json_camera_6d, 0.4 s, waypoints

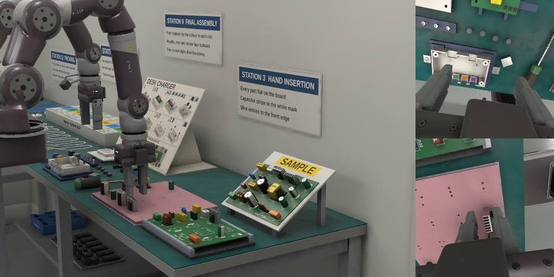R -183 133 1779, 2 98 20, -86 12 -49, 26. L -369 -48 2199, 1 98 21, 51 17 -84, 94. Base. Camera 555, -1 -98 -21
{"right": {"position": [-0.183, 0.133, 1.779], "rotation": [0.507, 0.164, -0.846, -0.862, 0.116, -0.494], "gripper": 0.026}, "left": {"position": [-0.369, -0.048, 2.199], "rotation": [0.862, -0.113, 0.494, 0.507, 0.172, -0.845], "gripper": 0.094}, "base": [0.000, 0.000, 0.000]}

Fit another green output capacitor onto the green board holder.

{"right": {"position": [-0.254, 0.117, 1.892], "rotation": [0.507, 0.173, -0.845, -0.862, 0.115, -0.494], "gripper": 0.026}, "left": {"position": [-0.369, -0.048, 2.199], "rotation": [0.862, -0.113, 0.494, 0.507, 0.171, -0.845], "gripper": 0.094}, "base": [0.000, 0.000, 0.000]}
